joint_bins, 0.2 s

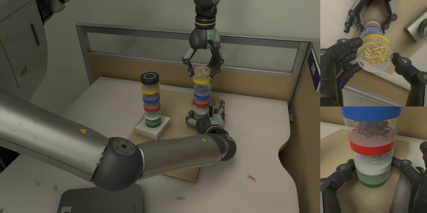R joints 64 17 -94 54 -13 51 138, 620 106 39, -7 98 -19, 99 9 6, 51, tips 0 -36 144, 23 78 145, 0 32 146, -23 77 145. L joints 118 14 -119 76 -76 31 157, 615 114 204, 0 0 -100, -99 -14 0, 53, tips 0 37 145, 23 -26 146, 0 -34 146, -23 -24 146. Torso joints 636. Base. Camera 468 -632 609, 0 81 -59, 100 -4 -5

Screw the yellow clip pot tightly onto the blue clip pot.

128 128 128 128 128 128 128 73 128 128 128 128 128 128 128 128 128 128 128 128 127 126 128 124 127 129 132 77 128 128 128 128 128 128 128 128 128 128 128 128 128 128 128 128
